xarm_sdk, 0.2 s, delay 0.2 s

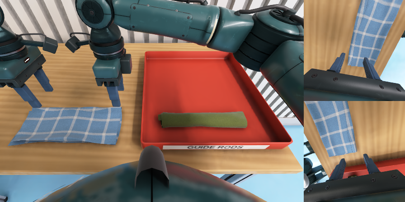R 390 93 77, -6 0 -100, 100 -1 -6, 54. L 387 303 76, -6 -1 -100, -100 0 6, 54. Base. Head 0 49. Camera 108 0 369, 66 0 -75, 0 -100 0
right.set_servo_cartesian([390.4, 93.2, 76.9, -176.4, -0.1, 89.5])
right.set_gripper_position(414)
left.set_servo_cartesian([387.4, 303.2, 76.0, 176.3, -0.6, -89.9])
left.set_gripper_position(419)
base.move(0.0, 0.0, 0.0)
head.move(0.0, 48.6)

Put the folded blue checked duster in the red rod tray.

right.set_servo_cartesian([392.5, 130.2, 63.8, -176.7, -0.4, 89.6])
left.set_servo_cartesian([391.0, 341.2, 64.9, 176.3, -0.6, -89.9])
base.move(-0.1, 0.2, 0.0)
